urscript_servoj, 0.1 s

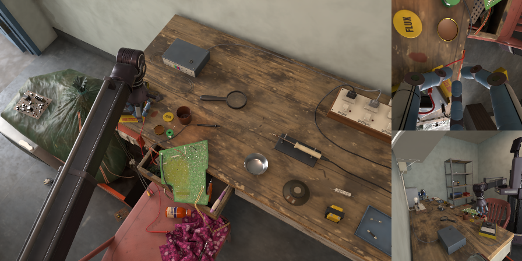R joints -62 269 267 2 -106 -143, 466 806 79, -16 -24 -96, -88 -41 25, 17, tips 0 -16 146, 14 8 146, -14 8 146. Torso joints 615. Camera 631 169 1059, 2 47 -88, 97 -22 -10
servoj([-1.0860, 0.269, 0.267, 0.0318, -1.8572, -2.5034])
rq_move(225)
set_thumb([0.000, -0.016, 0.146])
set_index([0.014, 0.008, 0.146])
set_middle([-0.014, 0.008, 0.146])
set_torso([0.615])

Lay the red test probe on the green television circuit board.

servoj([-1.0857, 0.270, 0.269, 0.0333, -1.8690, -2.5032])
set_thumb([0.000, -0.017, 0.146])
set_torso([0.589])
